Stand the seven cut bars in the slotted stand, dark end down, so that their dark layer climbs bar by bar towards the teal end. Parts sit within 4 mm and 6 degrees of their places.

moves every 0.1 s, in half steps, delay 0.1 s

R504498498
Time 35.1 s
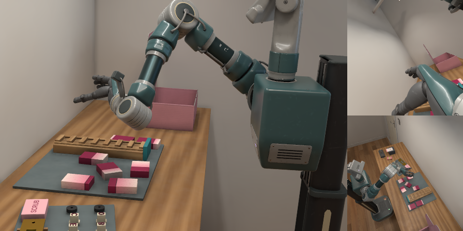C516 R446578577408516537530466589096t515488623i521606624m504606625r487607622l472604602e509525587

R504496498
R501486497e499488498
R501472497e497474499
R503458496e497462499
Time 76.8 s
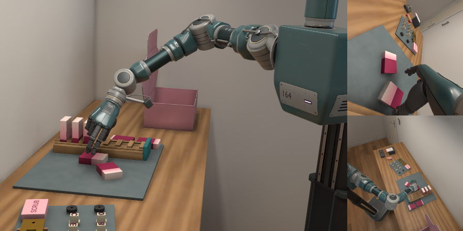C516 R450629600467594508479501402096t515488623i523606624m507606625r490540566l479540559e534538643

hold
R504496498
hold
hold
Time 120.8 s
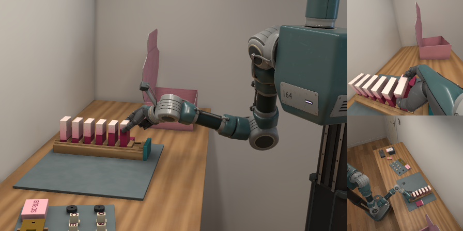C516 R471620628425564516512490599052t515514624i523582626m506580625r490543556l478541551e584613608

hold
hold
R500500498
Rt502518497i500491499m500491498
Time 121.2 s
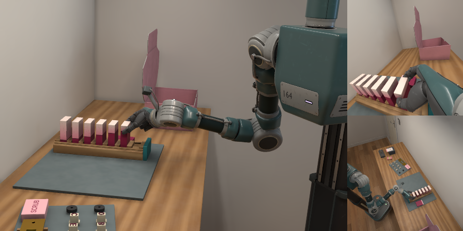C516 R472621628423561518512487598052t515514624i523582626m506580625r490543556l478541551e585613607

Rt500506500i500497500m500497500
Rt500499500i500501500m500501500
Rt500499500
Rt500499500i500502500m500502500
Rt500498500i500502500m500502500
Ri500503500m500503500
Rm500502500
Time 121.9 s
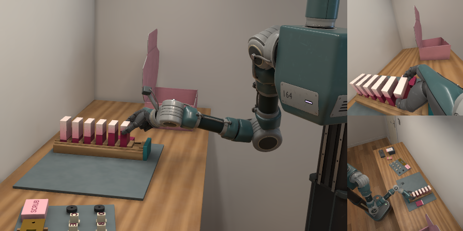C516 R472621628423562518512487598058t515511624i523585626m507583626r490543556l478541551e585613607

R502496498t500496500i500503500m500503500r500499502l500499501
R500482496t500493500i500504500m500505500r500498506l501498505
R498464496500502498500t500494500i500503500r500499504l500499504
R494448500502506492500r500499507l500500505e458496514
R490444510504512484500i501500500l501499504e436494518
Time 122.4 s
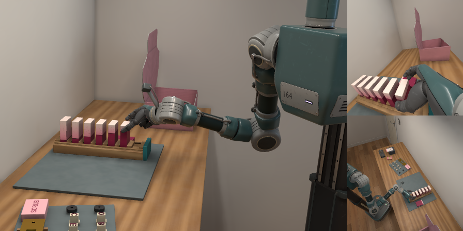C516 R471617627424562518513487598069t515505624i523589626m507588626r490541560l478540554e584613607

R482444526506522476500r500499505l501499504e406492517
R476452544504528468500t500497500i500503500m500503500r500500502e384486517
R470468562498530460500m500504500r500500501e380474519
R467488576490530458500r500500501e386462521
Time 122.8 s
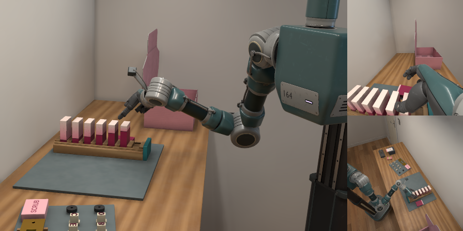C516 R468606633438573530524481595071t515503624i524590626m507590626r490540565l479539559e565611611

R467506580484526456500
R469520576478520456500
R474530566472512456500
R478538554470506456500
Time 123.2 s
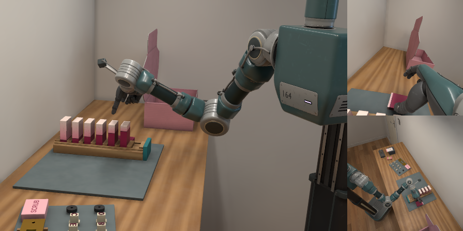C516 R462608650472591530535481592076t515501624i523592626m507593626r490540566l479539559e543603615

R482542542468500458500
R486544530466498458500
R490542518468494462500
R492540510470492468500
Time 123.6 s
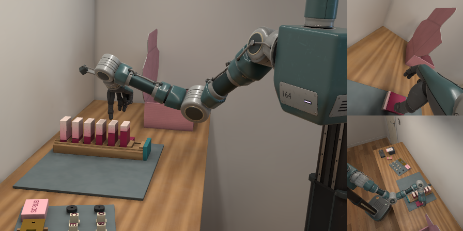C516 R458618658504600507532493594076t515501624i523592626m507593626r490540566l479539559e528592616

R496540500476492474500
R500538494484494480500
R502534490492496490500
R502526488496498496500
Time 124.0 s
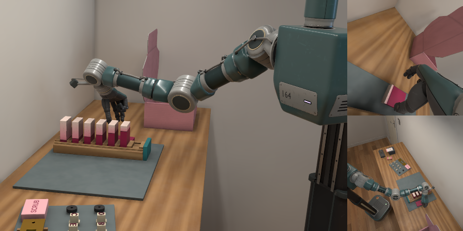C516 R457627659525596489527504596076t515501624i523592626m507593626r490540566l479539559e519585614

R504516492
hold
hold
hold
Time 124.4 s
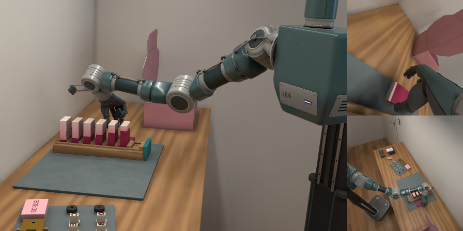C516 R457631657527596488526505596076t515501624i523592626m507593626r490540566l479539559e518585612

hold
hold
R504496496
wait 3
R510512496
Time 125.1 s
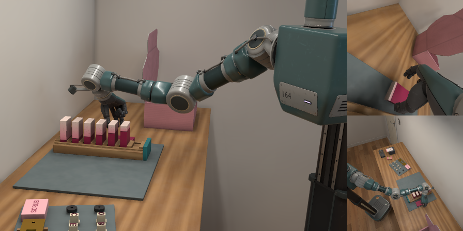C516 R457630657527596488526505596076t515501624i523592626m507593626r490540566l479539559e518585612

R514526492
R512534492
R508532496
R506528498500500498500
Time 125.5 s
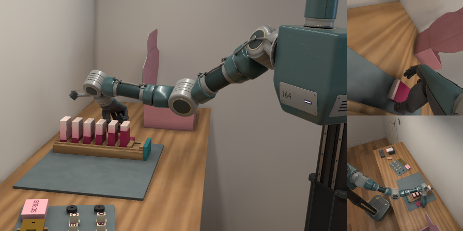C516 R459636656527596488526505596076t515501624i523592626m507593626r490540566l479539559e519588612

R504522498
R504516498
R504510498
hold
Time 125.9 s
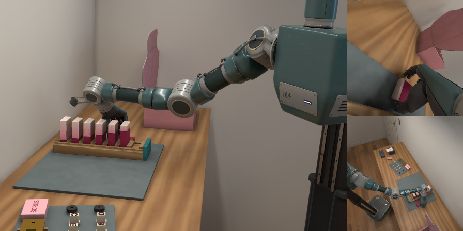C516 R459641656528595488526505596076t515501624i523592626m507593626r490540566l479539559e519588610

hold
Rt500502500i500499500m500498500
Rt500508500i500493500m500492500
Rt500512500i500490500m500488500
Rt500511500i500490500m500488500
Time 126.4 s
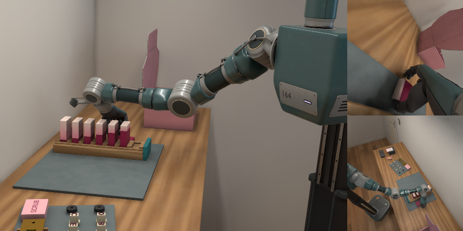C516 R459641656528595488526505596068t515505624i523588626m507588626r490540566l479539559e519588610

Rt500497500i500490500m500494500
Ri500496500m500494500
Rt500498500i501500500m500499500
Rt501511499i500498499m500496499r500500499
